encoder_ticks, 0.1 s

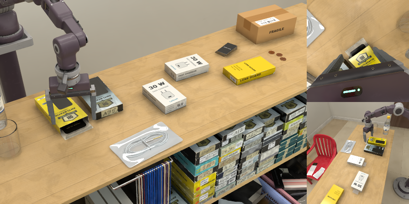R joints -9 61 -3 53 3 69 28, 634 25 50, -6 0 -100, -36 -93 2, 110. Camera 1616 -320 867, -67 43 -60, 55 84 -1
1950,2741,2018,2655,2080,2837,2361,110

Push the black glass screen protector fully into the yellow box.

1935,2746,1981,2655,2115,2859,2527,110
